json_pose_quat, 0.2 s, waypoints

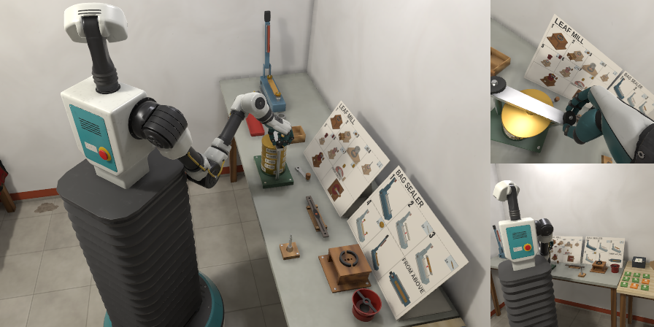R 497 -305 222, 1 1 -100, 57 -82 0, 23, tips 15 27 124, 24 65 126, 7 65 125, -10 40 61, -21 39 55. Base. Camera -682 -882 1215, 65 41 -65, 53 -85 0
{"arm": {"position": [0.497, -0.305, 0.222], "rotation": [0.003, -0.954, -0.301, -0.005], "gripper": 0.023, "thumb": [0.015, 0.027, 0.124], "index": [0.024, 0.065, 0.126], "middle": [0.007, 0.065, 0.125], "ring": [-0.010, 0.040, 0.061], "little": [-0.021, 0.039, 0.055]}, "base": [0.000, 0.000, 0.000]}

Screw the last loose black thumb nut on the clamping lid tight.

{"arm": {"position": [0.497, -0.306, 0.222], "rotation": [-0.001, -0.992, -0.127, 0.000], "gripper": 0.024, "thumb": [0.015, 0.025, 0.124], "index": [0.024, 0.067, 0.126], "middle": [0.007, 0.067, 0.125], "ring": [-0.010, 0.041, 0.063], "little": [-0.021, 0.039, 0.057]}}
